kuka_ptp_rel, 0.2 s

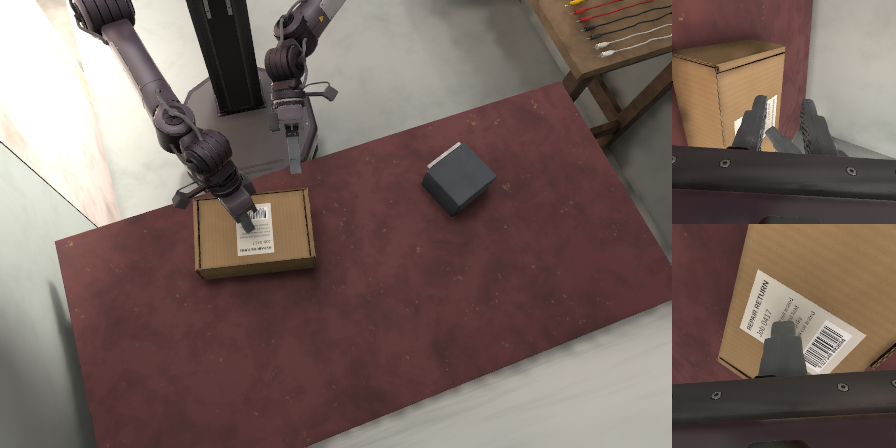R joints 30 -2 -20 60 -20 -63 109, 649 -38 929, 38 16 -91, -84 -35 -41, 0. L joints 17 32 -62 98 31 -38 126, 570 84 986, 88 -12 -46, 45 -6 89, 30. Torso joints 896. Base. Camera 1054 10 1975, -33 12 -94, 25 97 3

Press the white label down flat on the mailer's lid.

R: PTP_REL {A1 -1.11, A2 0.34, A3 -0.90, A4 0.46, A5 0.61, A6 0.77, A7 0.20}
R: GRIP(0.4)
L: PTP_REL {A1 0.81, A2 4.33, A3 8.99, A4 1.30, A5 -17.35, A6 -3.34, A7 9.35}
